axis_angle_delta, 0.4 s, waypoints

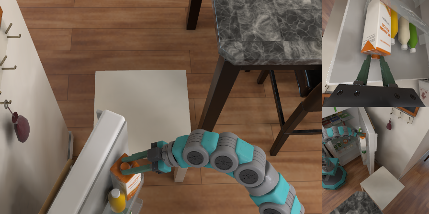R 599 151 1023, 58 58 -57, -71 71 0, 26. Camera 323 388 2118, 27 -36 -89, -74 -67 5

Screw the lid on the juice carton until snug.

position: -0.1 0.0 0.1; rotation: 0.00 0.03 -1.00 17.2; gripper: 0.0
